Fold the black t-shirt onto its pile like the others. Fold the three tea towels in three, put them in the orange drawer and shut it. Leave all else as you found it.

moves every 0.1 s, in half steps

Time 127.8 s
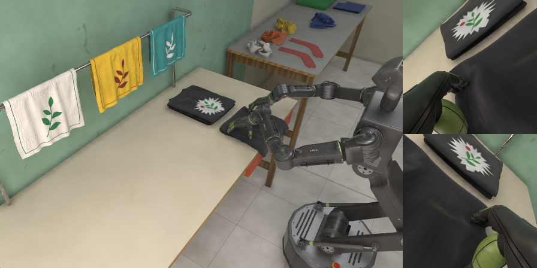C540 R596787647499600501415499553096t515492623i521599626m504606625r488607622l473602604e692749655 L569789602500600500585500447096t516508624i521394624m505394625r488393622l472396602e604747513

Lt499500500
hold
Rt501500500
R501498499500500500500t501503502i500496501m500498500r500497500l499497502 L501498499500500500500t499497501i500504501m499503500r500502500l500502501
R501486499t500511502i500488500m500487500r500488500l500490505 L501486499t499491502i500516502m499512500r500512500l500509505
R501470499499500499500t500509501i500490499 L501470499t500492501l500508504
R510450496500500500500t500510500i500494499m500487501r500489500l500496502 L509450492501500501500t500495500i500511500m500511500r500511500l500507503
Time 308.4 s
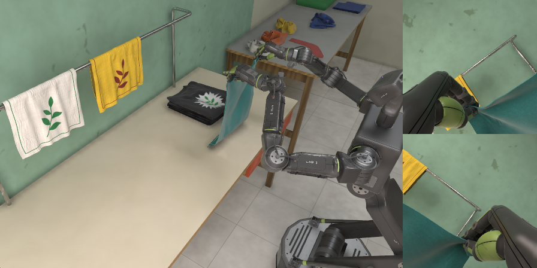C540 R579687624434568532439427530000t514545623i522552626m505550627r488547622l472549609e681715633 L547687572443568545554573458000t515456624i522448626m505452626r488453621l472412610e582715475

R536536478494500487500 L535536479492500488500
R536536478494500487500e515504508 L536538478491500487500
R536536478494500487500e515504508 L536536478489500488500e499504482
R536536478494500487500e514504506 L536536478489500488500e499500482
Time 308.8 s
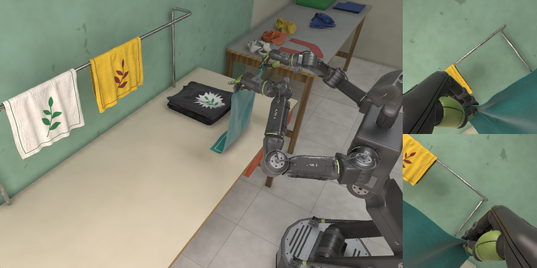C540 R587695619441576529432435534000t514545623i522552626m505550627r487547622l472549609e685717635 L554697567449576540560565453000t515456624i522448626m505452626r488453621l472412610e582717471

R535538476492500485500 L535536479491500490500
R534538477494500484500 L535538479491500490500
R534538477495500486500 L535538479492500488500
R535538479494500487500 L535538479491500487500
